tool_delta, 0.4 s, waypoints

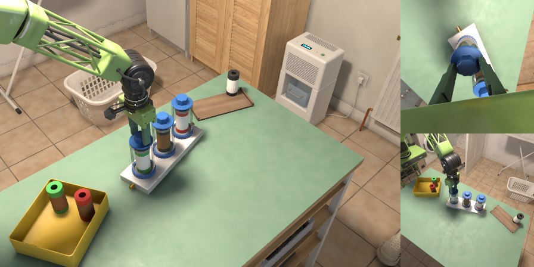R -153 874 882, 1 100 0, -68 1 73, 48. Base. Camera 1054, 2 69 72, 100 -3 0

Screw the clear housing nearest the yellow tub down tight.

R500500500500500426500 B500500500
